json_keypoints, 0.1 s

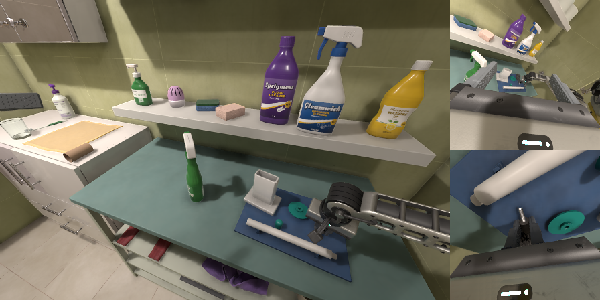R 437 -288 23, 25 -19 -95, 59 81 0, 18. L 299 253 470, 60 -79 -11, -70 -58 40, 110. Base. Camera 129 4 513, 84 4 -55, 5 -100 0
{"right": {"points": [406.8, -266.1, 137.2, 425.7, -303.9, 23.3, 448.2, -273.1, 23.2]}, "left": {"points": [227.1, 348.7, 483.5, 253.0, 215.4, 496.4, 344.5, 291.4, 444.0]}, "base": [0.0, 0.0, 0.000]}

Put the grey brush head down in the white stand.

{"right": {"points": [407.3, -266.6, 139.0, 431.8, -298.1, 25.4, 443.3, -281.7, 25.1]}, "base": [-0.2, 0.0, 0.000]}
